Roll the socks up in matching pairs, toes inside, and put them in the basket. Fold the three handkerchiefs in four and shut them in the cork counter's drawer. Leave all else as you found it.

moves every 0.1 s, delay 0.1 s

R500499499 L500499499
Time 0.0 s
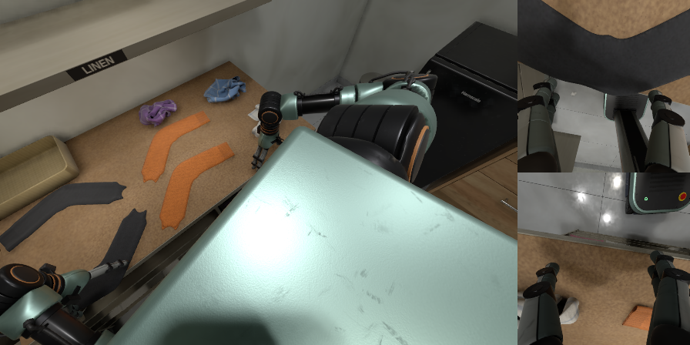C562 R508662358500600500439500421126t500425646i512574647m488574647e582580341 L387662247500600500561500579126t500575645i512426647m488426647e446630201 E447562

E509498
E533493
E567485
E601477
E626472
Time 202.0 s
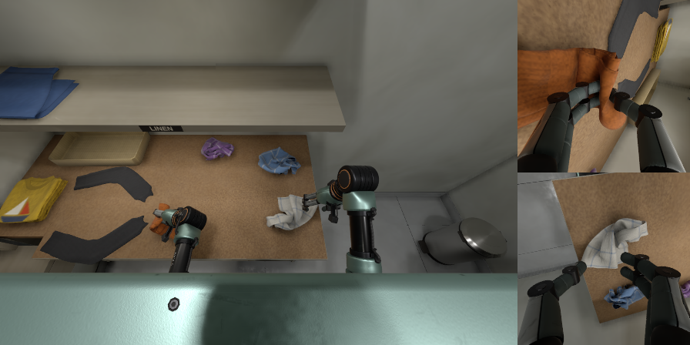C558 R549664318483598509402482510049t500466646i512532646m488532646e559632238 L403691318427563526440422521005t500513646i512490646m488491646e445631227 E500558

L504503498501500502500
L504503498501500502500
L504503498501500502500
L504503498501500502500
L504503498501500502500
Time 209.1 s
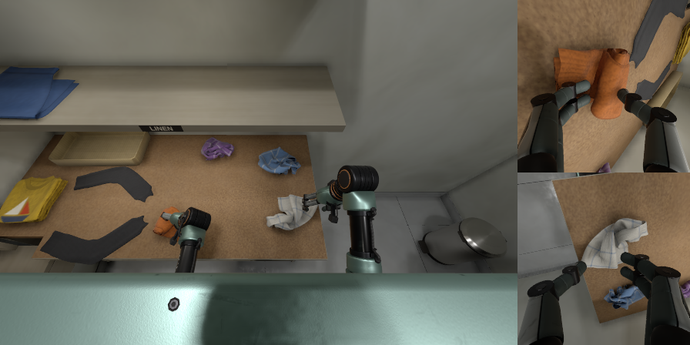C558 R549664318483598509402482510049t500466646i512532646m488532646e559632238 L413694315438576522429435525038t500528645i512473646m488473646e449630225 E500558

L502491498496500489500
L501490499496500489500
L501491499496500489500
L499491500496500488500
L497491500496500487500
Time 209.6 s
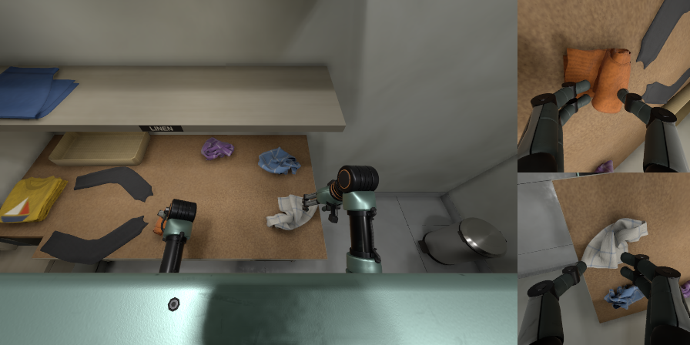C558 R549664318483598509402482510049t500466646i512532646m488532646e559632238 L414690315455588516417452529038t500528645i512473646m488473646e441631226 E500558

L495491501496500487500
L494491501495500487500
L494490501495500486500
L495491501495500486500
L492495502495500484500
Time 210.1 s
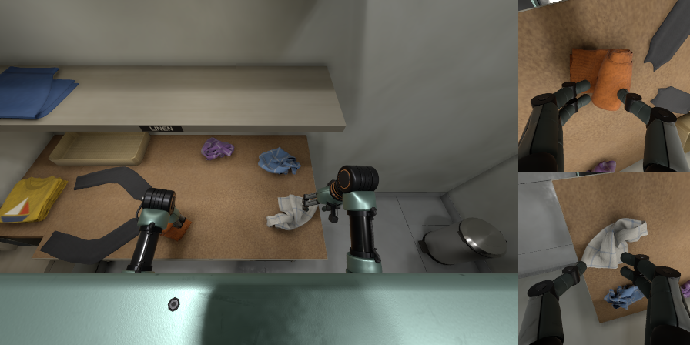C558 R549664318483598509402482510049t500466646i512532646m488532646e560632238 L413686315476597508409475533038t500528645i512473646m488473646e423630231 E500558

L488499503494500482500
L485501504493500482500
L485501505493500481500
L486501504494500481500
L487500504495500483500
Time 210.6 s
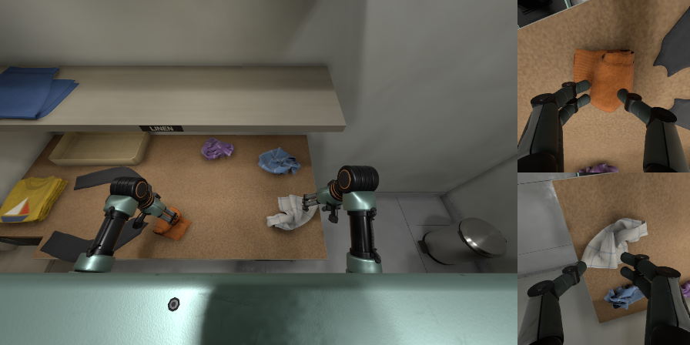C558 R549664318483598509402482510049t500466646i512532646m488532646e560632238 L407686317506600497406507534038t500528645i512473646m488473646e401622239 E500558

L493499502497500489500
hold
hold
L501499499500500500500
L501499499
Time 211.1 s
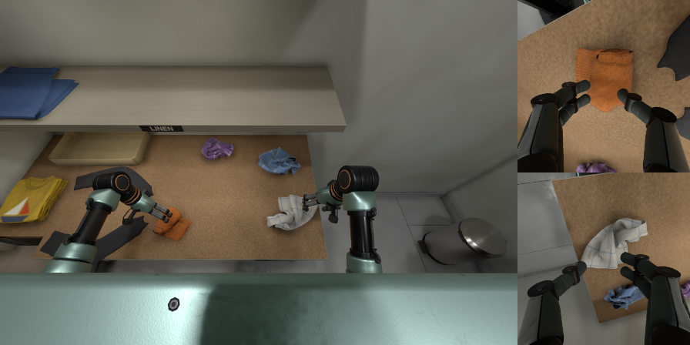C558 R549664318483598509402482510049t500466646i512532646m488532646e560632237 L404686318523597492409524533038t500528645i512473646m488473646e394618244 E500558

L498501499499499498500t500503500i500497500m500497500
L493505500498498495500
L488508500498498492500
L487508500498498491500
L487508500497497491500
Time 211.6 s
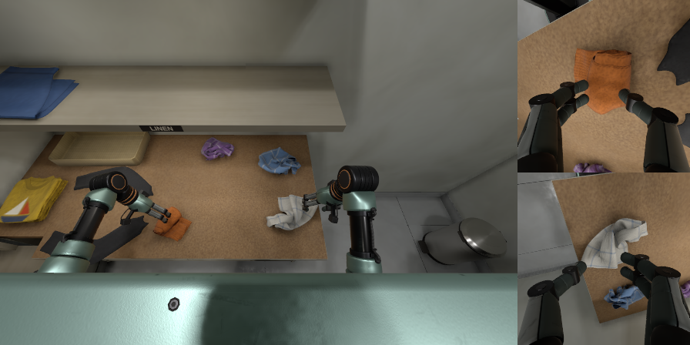C558 R549664318483598509402482510049t500466646i512532646m488532646e560632237 L402688318529595490410531530043t500531645i512470646m488471646e393617246 E500558

L487508499497497491500
L491508499498498493500
L496507499
L501507499
L502506499
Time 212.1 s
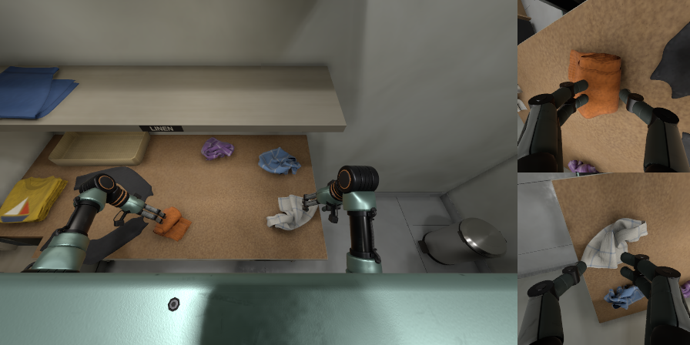C558 R549664318483598509402482510049t500466646i512532646m488532646e560632237 L396693318542590488414544525044t500531645i512470646m488470646e392616252 E500558

L503506499
L502507498
L502507498
L502506499500500500500
L502505499
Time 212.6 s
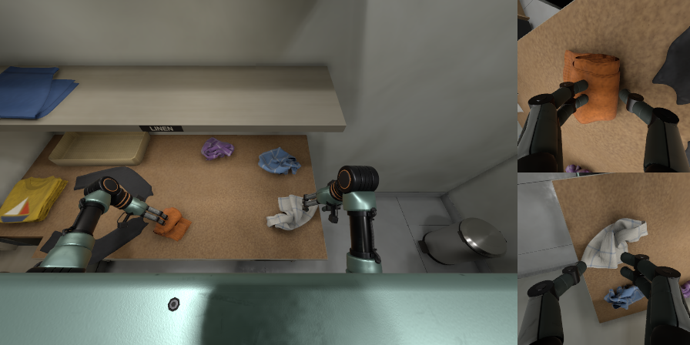C558 R549664318483598509402482510049t500466646i512532646m488532646e560632237 L397697318542590488414544525044t500531645i512470646m488470646e395617254 E500558

L501503499
L500502499
L500502499
hold
hold
